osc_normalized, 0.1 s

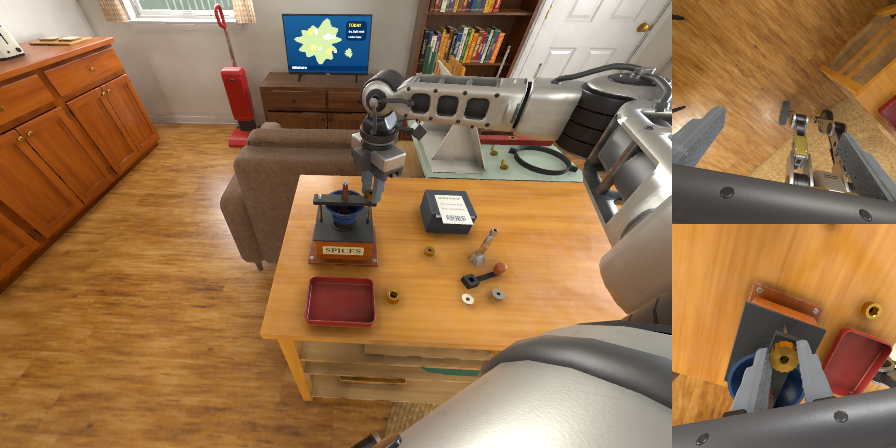R 480 -309 187, 0 0 -100, -100 -7 0, 26. L 417 288 426, 0 0 -100, 0 -100 0, 110. Base. Head -27 46. Camera 112 -36 549, 62 -31 -72, -45 -89 0

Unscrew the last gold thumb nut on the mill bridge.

[0.000, 0.000, 0.000, 0.000, 0.000, 0.356, 0.64, 0.000, 0.000, 0.000, 0.000, 0.000, 0.000, -1.00, 0.000, 0.000, 0.000, 0.000, 0.000]
